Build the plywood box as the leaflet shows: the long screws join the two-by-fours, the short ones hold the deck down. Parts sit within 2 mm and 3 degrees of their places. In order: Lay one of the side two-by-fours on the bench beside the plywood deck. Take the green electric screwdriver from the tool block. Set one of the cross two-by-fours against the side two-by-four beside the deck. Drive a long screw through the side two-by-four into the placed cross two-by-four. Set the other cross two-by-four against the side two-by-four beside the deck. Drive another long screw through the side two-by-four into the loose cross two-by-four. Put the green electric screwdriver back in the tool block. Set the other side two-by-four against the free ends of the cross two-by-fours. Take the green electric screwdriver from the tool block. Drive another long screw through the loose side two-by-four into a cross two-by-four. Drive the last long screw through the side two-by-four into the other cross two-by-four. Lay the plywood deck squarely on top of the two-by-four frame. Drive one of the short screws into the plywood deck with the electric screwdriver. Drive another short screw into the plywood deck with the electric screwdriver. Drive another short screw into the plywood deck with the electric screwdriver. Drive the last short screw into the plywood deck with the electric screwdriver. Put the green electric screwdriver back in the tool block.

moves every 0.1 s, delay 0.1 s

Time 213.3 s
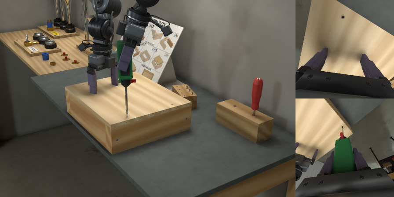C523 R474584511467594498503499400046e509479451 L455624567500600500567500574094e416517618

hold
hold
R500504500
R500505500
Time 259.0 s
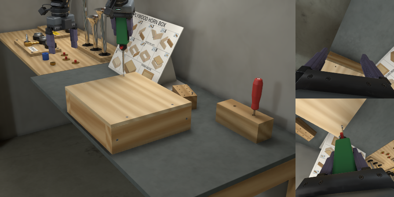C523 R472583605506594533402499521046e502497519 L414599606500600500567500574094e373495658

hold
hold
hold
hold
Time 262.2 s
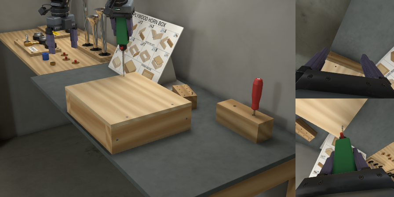C523 R471583604507594532402501521046e501497520 L414599606500600500567500574094e373495658

R499504498
R500504498
R501505498
R501505499
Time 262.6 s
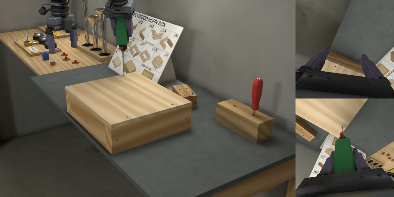C523 R472583604507594533402500521046e502498519 L414599606500600500567500574094e373495658

R500505501
hold
hold
hold
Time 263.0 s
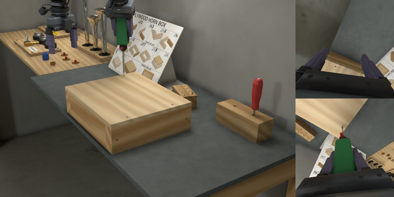C523 R472584604507594532402500521046e501498519 L414599606500600500567500574094e373495658

hold
hold
hold
hold
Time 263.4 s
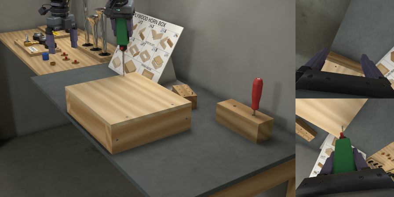C523 R472584604507594532402500521046e501498519 L414599606500600500567500574094e373495658

hold
hold
hold
R500505500
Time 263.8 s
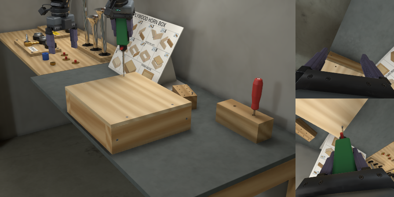C523 R472584604507594532402500521046e501498519 L414599606500600500567500574094e373495658

R500506500
R500508500
R500510499
R500512499
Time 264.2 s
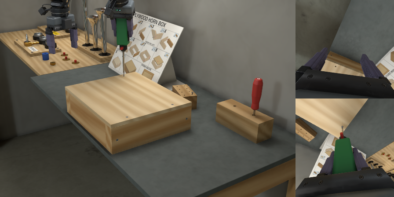C523 R472584604507595532402500521046e501498519 L414599606500600500567500574094e373495658

hold
R499513499
hold
hold
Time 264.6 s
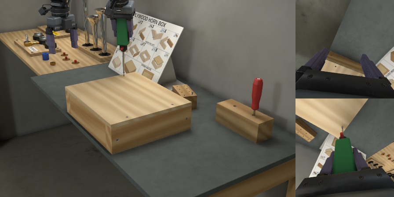C523 R472584605506595532402500521046e501498520 L414599606500600500567500574094e373495658

R500513499
hold
hold
hold
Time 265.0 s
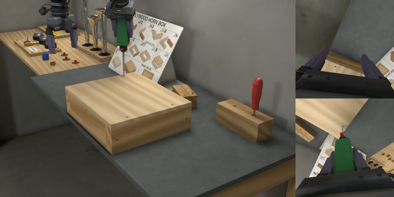C523 R472585605506595532402500520046e501498520 L414599606500600500567500574094e373495658

R499512499
hold
R499512499
hold
